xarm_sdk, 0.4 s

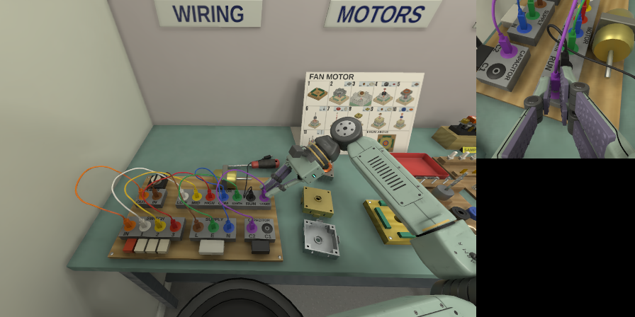R 570 -81 67, -24 74 -63, 95 31 0, 10. Base. Camera 238 2 503, 73 2 -69, 2 -100 0
arm.set_servo_cartesian([570.2, -81.5, 66.8, 179.7, -50.8, 108.6])
arm.set_gripper_position(71)
base.move(0.0, 0.0, 0.0)

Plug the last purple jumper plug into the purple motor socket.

arm.set_servo_cartesian([571.4, -83.3, 61.1, 179.2, -42.3, 109.1])
arm.set_gripper_position(1)
base.move(0.1, 0.1, 0.0)
